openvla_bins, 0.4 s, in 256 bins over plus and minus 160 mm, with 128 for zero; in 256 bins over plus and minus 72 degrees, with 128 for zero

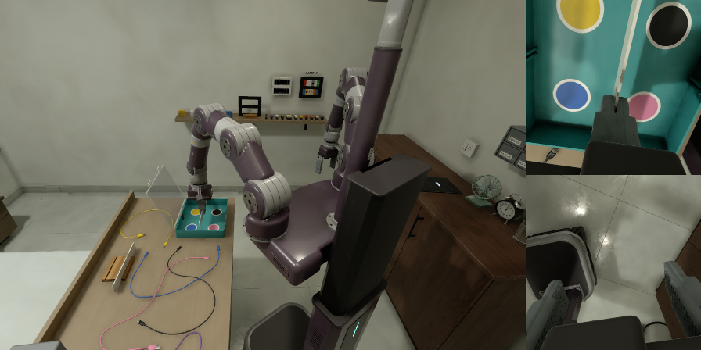R 317 -34 1305, -4 85 52, 81 -28 52, 94. L -265 155 1130, -3 85 53, 100 0 4, 1. Base. Camera 815, 4 -85 -53

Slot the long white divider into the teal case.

128 128 128 128 128 128 255 128 135 132 128 128 128 0 128 128 128
